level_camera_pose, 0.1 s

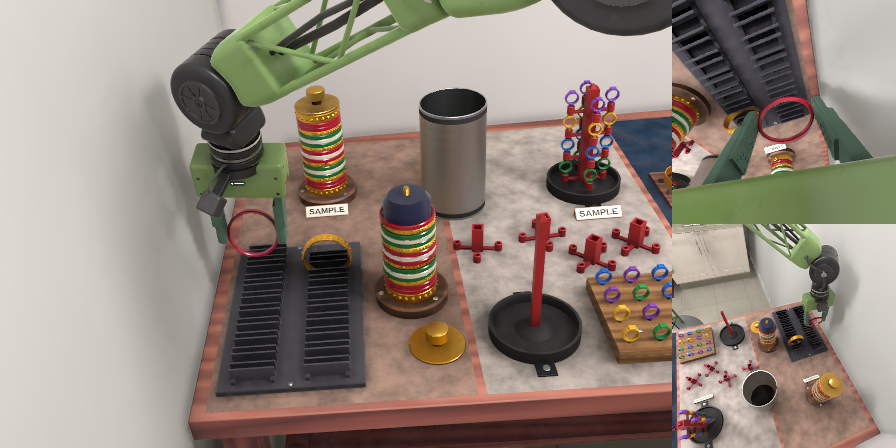R -166 554 794, -4 99 17, -100 -6 7, 68. Base. Camera 1515, -6 57 82, 100 10 0
R458638448496599517400494507068 B500500500

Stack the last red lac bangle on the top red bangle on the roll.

R459631448489599503402489515065
